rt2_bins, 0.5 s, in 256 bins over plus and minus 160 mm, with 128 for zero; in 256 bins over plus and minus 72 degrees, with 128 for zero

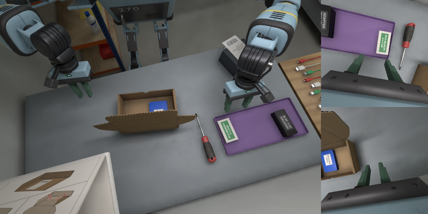R 536 -212 152, 34 0 -94, 1 -100 0, 24. L 618 335 94, 34 4 -94, 14 -99 1, 60. Base. Camera 801 62 703, -32 -1 -95, 8 100 -4

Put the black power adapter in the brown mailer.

0 128 128 128 128 128 128 199 143 217 121 128 128 133 115 128 128 128
